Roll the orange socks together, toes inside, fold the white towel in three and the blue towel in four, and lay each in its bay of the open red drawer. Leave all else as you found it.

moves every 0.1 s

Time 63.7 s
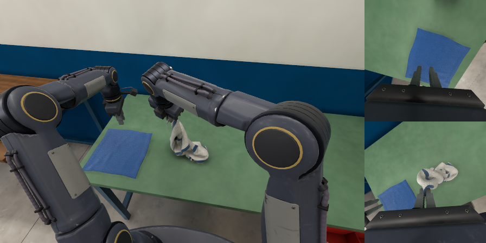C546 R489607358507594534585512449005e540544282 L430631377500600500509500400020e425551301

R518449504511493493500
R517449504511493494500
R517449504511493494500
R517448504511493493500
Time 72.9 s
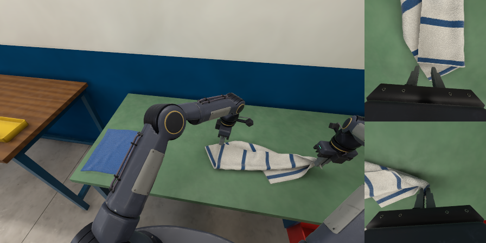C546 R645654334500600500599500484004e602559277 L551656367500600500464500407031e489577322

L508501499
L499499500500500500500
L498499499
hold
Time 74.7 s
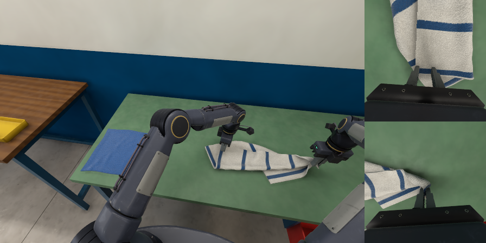C546 R643655335500600500599500484004e602558278 L552667366500600500462500407031e491581323

L499506499
L499502499500500500490
L499502499500500500490
L500502498500500500490
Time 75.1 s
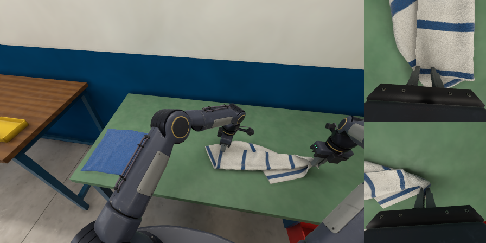C546 R643655335500600500599500484004e602558278 L552667366500600500462500407022e491582323

L500502498500500500490
L500502498500500500490
L500502498500500500490
L500502498500500500490
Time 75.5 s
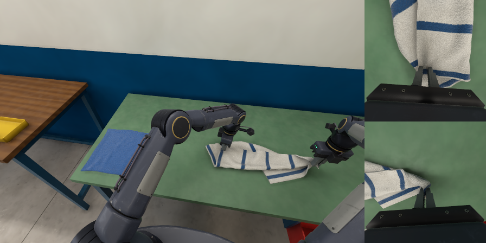C546 R643655335500600500599500484004e602558278 L553667366500600501462501407012e492582323

R499499500 L499502499500500500494
L498502499500500500494
hold
R498497499500499500500 L498499499
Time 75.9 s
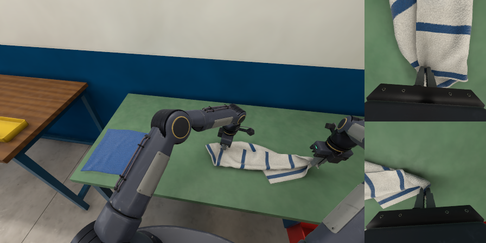C546 R643655335500600500599500484004e602559278 L553667366500600501462501407005e492582323

R496488501500496500500 L494484501
R493477503499494500500 L489467504
R492471504499493500500 L487457505
R492471504500492500500 L488456505
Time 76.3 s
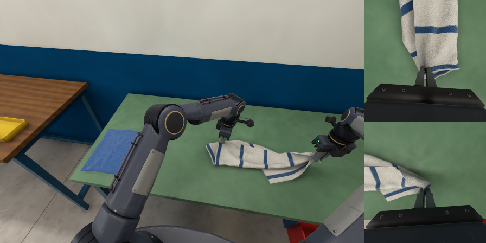C546 R640645336500600500600500493004e600556277 L549653367500600501462501407005e488576322

R492473504500492500500 L488456505
R493475504500493500500 L489460504
R495484502500495500500 L492474502
hold
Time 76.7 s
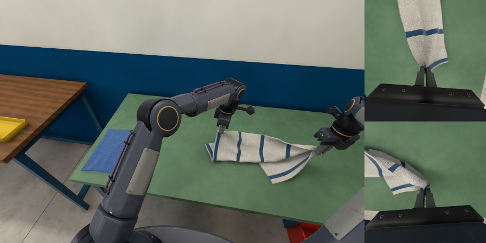C546 R638637338500600499600500501004e598553275 L545640369500600501462501407005e485570320

R499499499
hold
hold
hold
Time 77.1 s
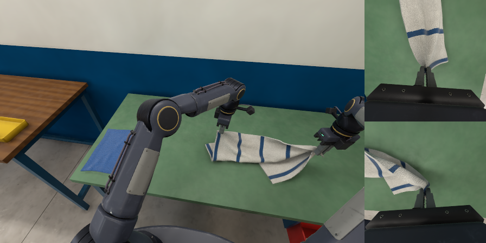C546 R638637338500600499600500501004e598553275 L545640369500600500462500407005e485570320

L499499500
hold
hold
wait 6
R486484510503497499500 L484484505502498499500
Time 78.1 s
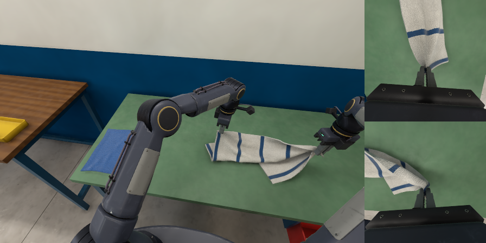C546 R638638338500600499600500501004e598553275 L545640369500600500462500407005e485570320

R472469521506494498500 L468468512505497498500
R465462525507493497500 L461462515507496498500
R467464525507492497500 L463464515507496499500
R469465525506492498500 L465464515507497499500
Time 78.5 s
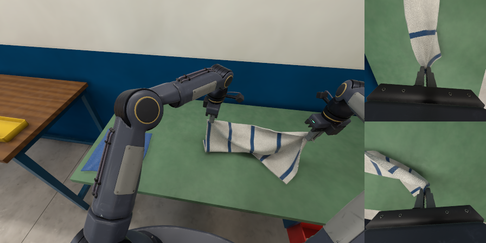C546 R626623348503600509599496510004e593548272 L531625375502600509468510406005e473560316

R468463526507493498500 L463462515507497498500
R467464525507493497500 L463463515506496498500
R467463525507493497500 L462462515506496498500
R467463526507493497500 L463463515507496499500
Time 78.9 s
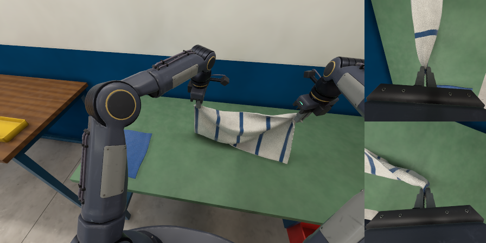C546 R612608359505598519598491520004e587545272 L516609382505598519473520406005e462552311

R467464526507492498500 L463463516507496499500
R469466528507492498500 L466465519507496498500
R472469530508493498500 L468468522507496498500
R477473534509497498500 L474473527508496498500
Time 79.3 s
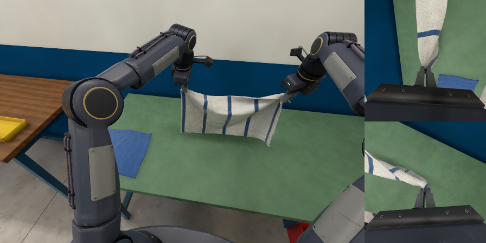C546 R599593372505595530595486529004e583546277 L501595391506595530479530407005e455549308

R480476539511500499500 L477476533511496497500
R484480544515504501500 L482481540514497496500
R488483548517508502500 L486484545516497496500
R492486551518511502500 L492487550517497496500
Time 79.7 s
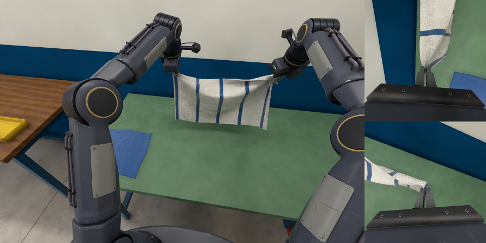C546 R592584391507588548596482520004e578550287 L493586408509587548486548414005e454552311

R496489549517510502500 L494491550515497496500
R498493531512506502500 L496495532510498497500
R500497511
L500497498
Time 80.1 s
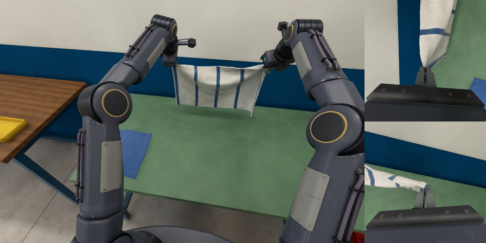C546 R590582405509579561598482508004e576555293 L491584422510579560490561421005e456557316

hold
R500500499500501499500
hold
hold
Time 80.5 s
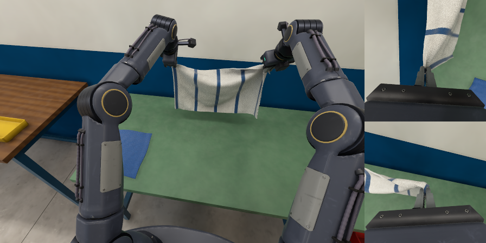C546 R590582405510579561598482507004e575554293 L491583422510579560490561421005e456557316

hold
hold
R500499498500501500500 L501499498
hold
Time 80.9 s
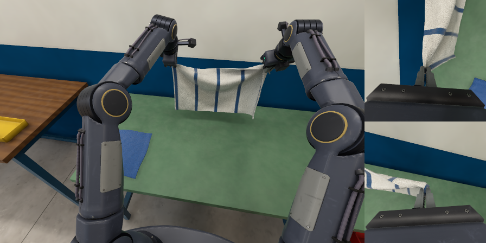C546 R590582405510579561598482507004e575554293 L491583422510579560490561421005e456556316

R500499498
L500499498
hold
hold
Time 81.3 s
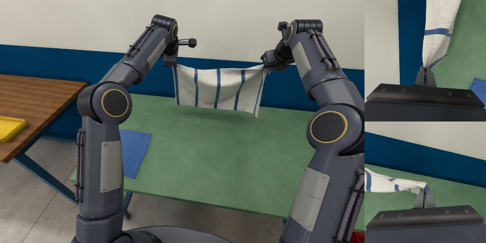C546 R590582405510579561598482507004e575554293 L491583422510579560490561421005e456556316

hold
hold
hold
hold
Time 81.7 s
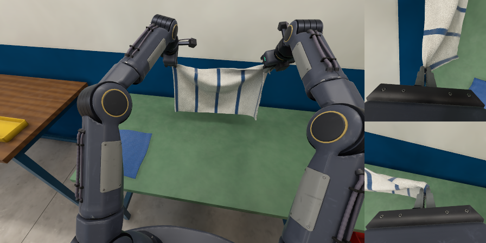C546 R590582405510579561598482507004e575554293 L492583422510579560490561421005e456556316

hold
hold
hold
hold
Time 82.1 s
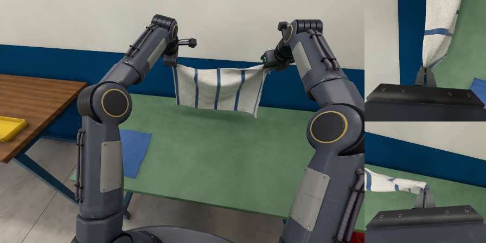C546 R590582405510579561598482507004e575554293 L492583422510579560490561421005e456556316

hold
hold
hold
hold
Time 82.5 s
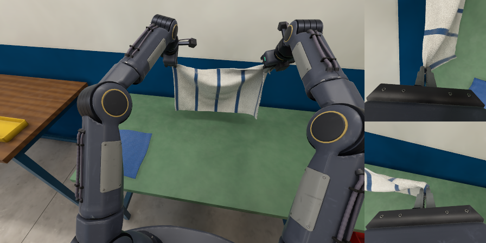C546 R590582405510579561598482507004e575554293 L492583422510579560490561421005e456556316

hold
hold
hold
hold
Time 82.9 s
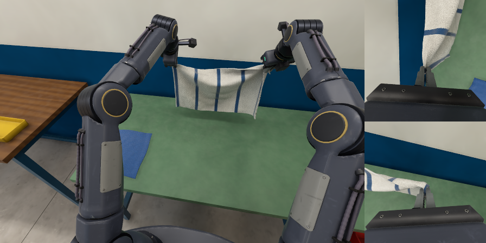C546 R590582405510579561598482507004e575554293 L492583422510579560490561421005e456556316

hold
hold
hold
hold
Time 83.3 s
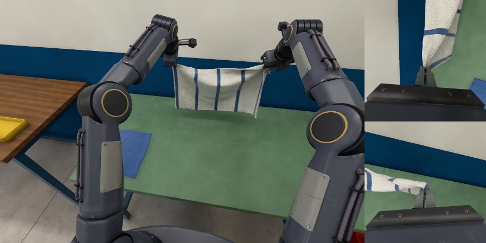C546 R590582405510579561598482507004e575554293 L492583422510579560490561421005e456556316

hold
hold
hold
hold
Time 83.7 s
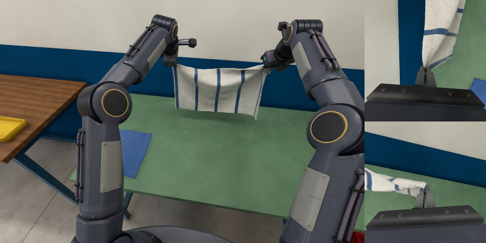C546 R590582405510579561598482507004e575554293 L492583422510579560490561421005e456556316

hold
hold
hold
hold
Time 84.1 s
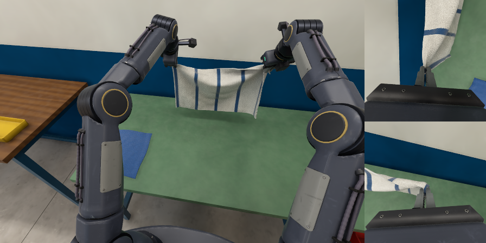C546 R590582405510579561598482507004e575554293 L492583422510579560490561421005e456556316

hold
hold
hold
hold
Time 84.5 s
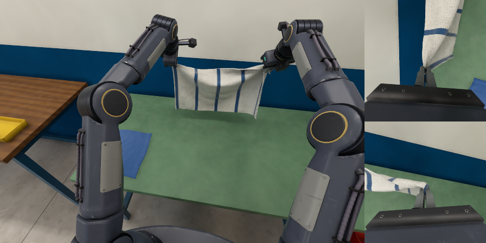C546 R590582405510579561598482507004e575554293 L492583422510579560490561421005e456556316

hold
hold
hold
hold
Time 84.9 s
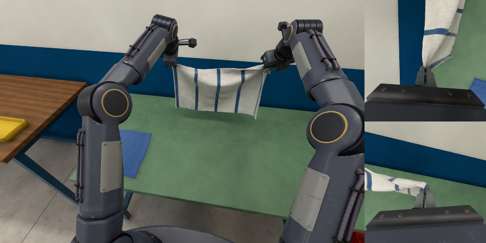C546 R590582405510579561598482507004e575554293 L492583422510579560490561421005e456556316

hold
hold
hold
hold
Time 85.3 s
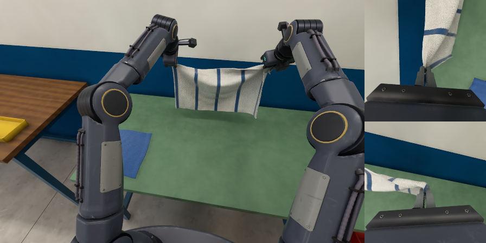C546 R590582405510579561598482507004e575554293 L492583422510579560490561421005e456556316

hold
hold
hold
hold
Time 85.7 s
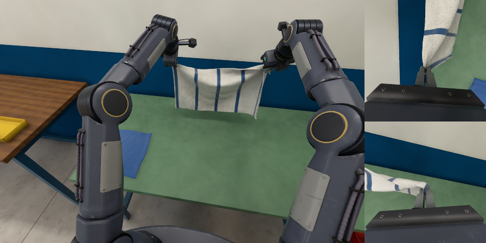C546 R590582405510579561598482507004e575554293 L492583422510579560490561421005e456556316

hold
hold
hold
R510508485497500500500 L507508486498501501500
R519518471494500501500 L513517473495502502500
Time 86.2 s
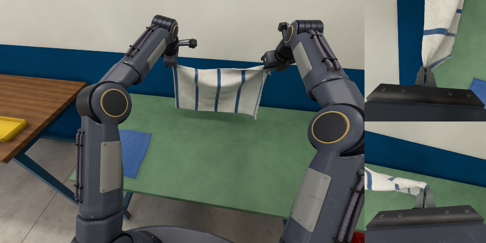C546 R592583402510580559598482507004e577553291 L493585419510580559490560420005e456555314

R518523464493500502500 L513522467494502503500e492490490
R510527466493501502500 L506526468493501503500
R501533468492501501500 L497532471492500502500
R494537467491500501500 L492536470491500501500
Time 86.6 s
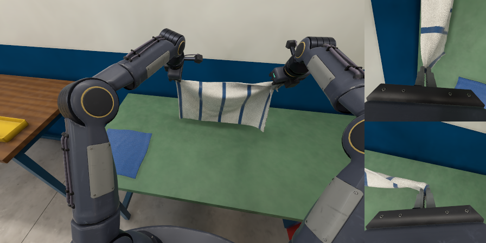C546 R597596388508586550598485509004e581547281 L496597407508586550486551415005e451550309

R491537466491500502500 L490538469491500501500
R490536466491500502500 L490536469491500501500
R489540465491500502500e505496489 L489538467490501502500
R489540465491500501500 L488539466490500502500
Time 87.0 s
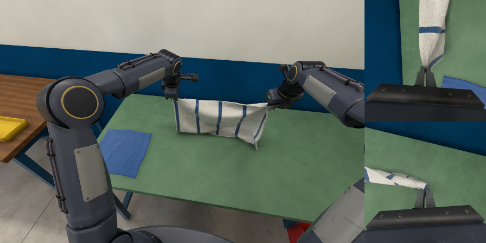C546 R593613374506592538599489511004e583544274 L492613393506592538485539409005e446548306

R489540464490501501500 L488540464491500502500
R488540463490500502500 L488540463491500501500
R488539464491500502500 L488539464490500501500
R488540464491500502500 L489539464490500502500
